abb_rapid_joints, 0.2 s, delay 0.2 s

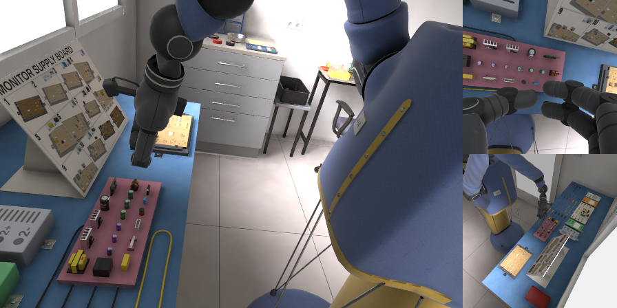R joints 146 -5 -127 119 -48 23 -80, 609 94 189, 27 -19 -94, 22 -94 25, 5, tips 0 -15 159, 15 13 160, -15 13 160. Torso joints 578. Camera 427 577 531, 0 -84 -53, -98 -11 17
MoveAbsJ [146.2,-5.5,-126.7,119.4,-47.5,23.0,-79.7], vmax, fine, tool0;
g_MoveTo 4.7;
Set_thumb [0.0,-14.5,158.6];
Set_index [15.2,12.6,159.8];
Set_middle [-15.2,12.6,159.8];
Set_torso [578.2];

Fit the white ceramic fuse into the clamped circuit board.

MoveAbsJ [145.6,-6.8,-126.7,120.0,-44.7,19.4,-93.9], vmax, fine, tool0;
g_MoveTo 5.0;
Set_thumb [0.0,-14.6,158.7];
Set_index [15.2,13.4,160.0];
Set_middle [-15.2,13.4,160.0];
